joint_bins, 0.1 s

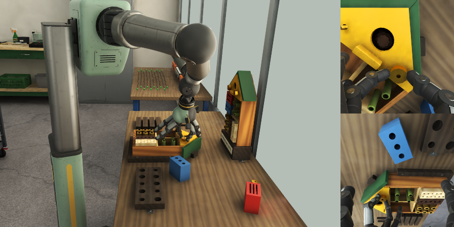R joints 92 79 -123 138 -51 -15 -28, 313 -251 182, 7 30 -95, -97 23 0, 126, tips 0 -75 145, 23 103 129, 0 74 147, -23 103 129. L joints 86 -14 -122 80 -61 2 -67, 411 -102 97, -2 5 -100, 30 -95 -5, 23, tips 0 23 144, 23 -77 146, 0 -18 147, -23 -78 145. Torso joints 902. Base. Camera -209 -1212 659, 41 85 -33, 90 -43 4

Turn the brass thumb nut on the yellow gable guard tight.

128 128 128 128 128 128 128 255 128 128 128 128 128 128 128 128 128 128 128 128 128 128 128 128 128 128 128 48 128 128 128 128 128 128 128 127 128 128 128 128 128 128 128 128
